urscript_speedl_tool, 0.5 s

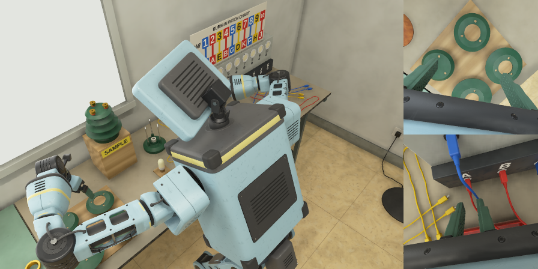R -27 1070 1345, -35 86 36, 72 0 69, 22. L -512 956 715, 7 97 23, 97 -1 -25, 110. Base. Camera 1163, -2 68 73, 100 3 0

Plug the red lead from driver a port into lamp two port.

speedl(in_tool([-0.002, -0.001, -0.183, 0.00, 0.00, 0.00]), a=5) # right
rq_move(205) # right
speedl(in_tool([0.000, 0.000, 0.000, 0.00, 0.00, 0.00]), a=5) # left
rq_move(0) # left
set_base([0.000, 0.000, 0.000])
